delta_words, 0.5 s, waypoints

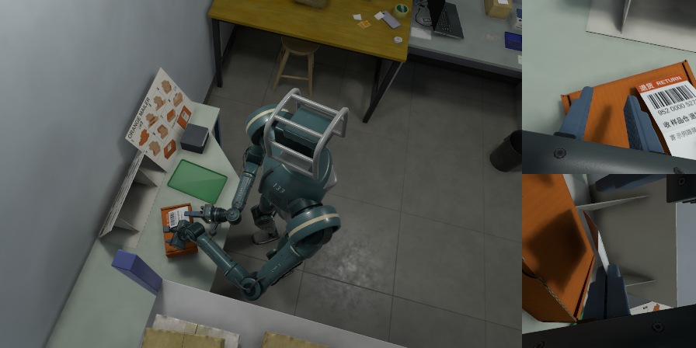R -239 1546 545, -98 18 10, -18 -98 -3, 0. L -300 1537 440, -59 79 14, 27 3 96, 36. Base. Camera 1671, 5 90 44, 100 -5 0

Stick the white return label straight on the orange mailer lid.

R right 4 down 45 near 19 ccw 1 close 1 L right 0 tipaway 0 B500500500
